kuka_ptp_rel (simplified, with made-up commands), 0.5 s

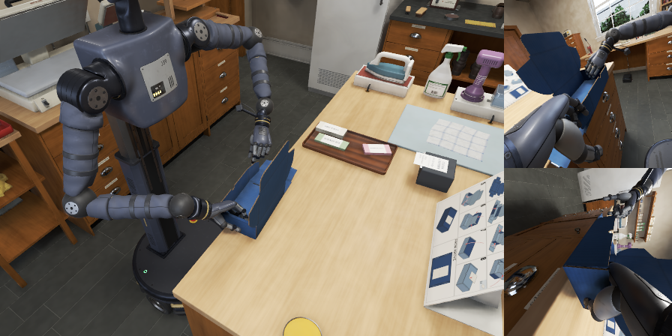R joints -3 28 -23 109 50 -44 -89, 464 -115 903, 69 4 -73, -5 100 1, 3, tips 8 40 121, 19 58 124, 4 59 124, -12 59 121, -28 59 109. L joints 26 72 -75 113 133 -15 -70, 333 184 921, -9 -42 -91, -62 73 -28, 42, tips 15 -8 124, 15 -85 125, 6 -44 75, -10 -40 66, -22 -39 59. Torso joints 847. Base. Camera 870 -669 1799, -39 62 -68, 85 52 -1

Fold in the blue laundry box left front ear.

R: PTP_REL {A1 -0.07, A2 0.01, A3 -0.03, A4 -0.10, A5 0.07, A6 0.17, A7 -0.14}
R: GRIP(0.2)
L: PTP_REL {A1 15.12, A2 -8.96, A3 -10.59, A4 -5.53, A5 -11.01, A6 1.09, A7 16.81}
L: GRIP(42.2)
SET_torso({t1 1.0})
